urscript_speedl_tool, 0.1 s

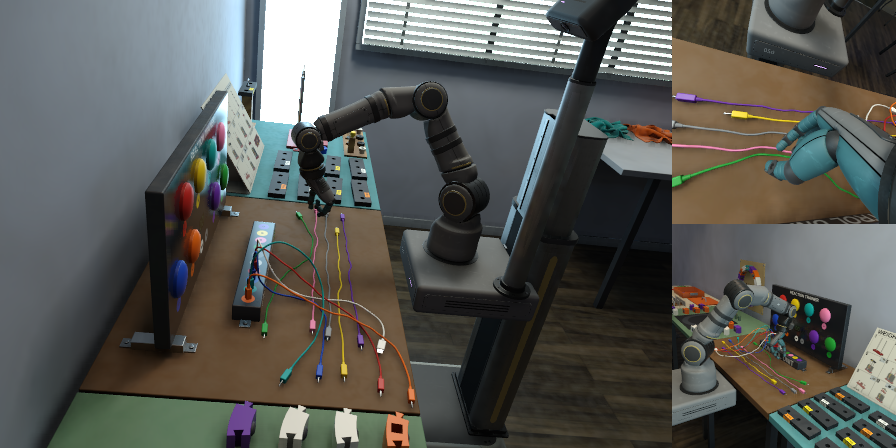R 21 638 1236, -25 89 37, 78 41 -47, 8, tips 13 25 104, 13 54 105, 6 37 63. Base. Camera 734, 6 48 88, 99 -12 0

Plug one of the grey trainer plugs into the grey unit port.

speedl(in_tool([0.108, -0.012, 0.047, -0.10, 0.45, -0.53]), a=5)
rq_move(230)
set_thumb([0.000, 0.000, 0.000])
set_index([0.000, 0.000, 0.000])
set_middle([0.000, 0.000, 0.000])
set_base([0.000, 0.000, 0.00])
